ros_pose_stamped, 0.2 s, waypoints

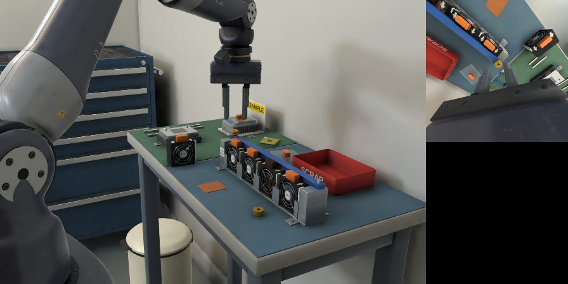R 619 111 127, 0 -1 -100, -62 78 0, 30. Base. Camera -90 -528 382, 67 67 -32, 71 -71 0
pose: {position: {x: 0.6187, y: 0.1107, z: 0.1266}, orientation: {x: 0.330, y: -0.944, z: 0.002, w: 0.003}}
gripper: {position: 0.0303}
base: {forward: 0.0000, left: 0.0000, turn_left: 0.000}

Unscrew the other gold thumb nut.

pose: {position: {x: 0.6203, y: 0.1123, z: 0.1266}, orientation: {x: 0.322, y: -0.947, z: 0.003, w: 0.004}}
